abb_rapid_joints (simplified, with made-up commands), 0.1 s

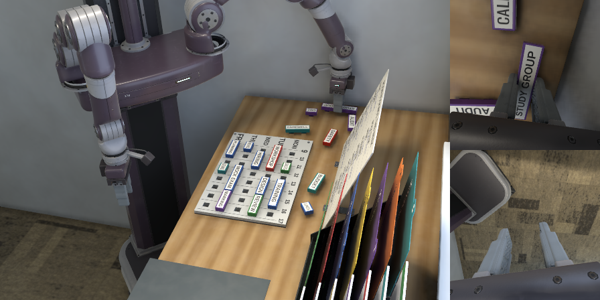R joints 0 52 6 134 0 -12 116, 317 -187 78, 0 0 -100, 90 -43 0, 42. L joints 77 47 54 51 0 28 -32, 153 600 13, 0 0 -100, -71 71 0, 24. Torso joints 809. Base. Camera 1584 -374 1106, -75 29 -59, 41 91 -8
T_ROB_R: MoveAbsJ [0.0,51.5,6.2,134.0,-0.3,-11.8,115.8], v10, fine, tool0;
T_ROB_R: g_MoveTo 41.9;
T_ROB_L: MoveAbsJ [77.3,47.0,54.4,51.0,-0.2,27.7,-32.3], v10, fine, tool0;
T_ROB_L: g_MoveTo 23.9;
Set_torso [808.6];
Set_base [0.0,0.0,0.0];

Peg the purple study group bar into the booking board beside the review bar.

T_ROB_R: MoveAbsJ [0.1,51.5,6.2,134.0,-0.4,-11.8,115.8], v10, fine, tool0;
T_ROB_L: MoveAbsJ [76.4,41.0,56.2,55.3,-0.3,27.8,-29.7], v300, fine, tool0;
T_ROB_L: g_MoveTo 0.0;
